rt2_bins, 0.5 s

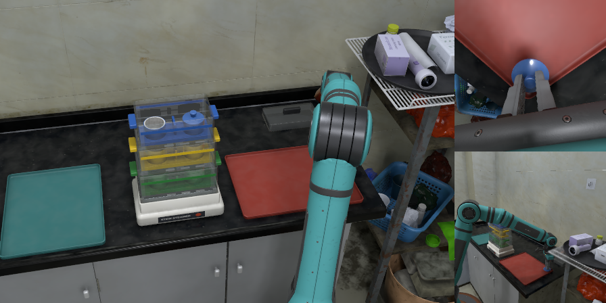R 759 -13 767, 0 0 -100, 9 100 0, 16. Base. Camera -653 77 1893, 75 12 -65, 18 -98 2

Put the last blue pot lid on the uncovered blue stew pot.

0 109 155 206 128 128 128 254 128 128 128
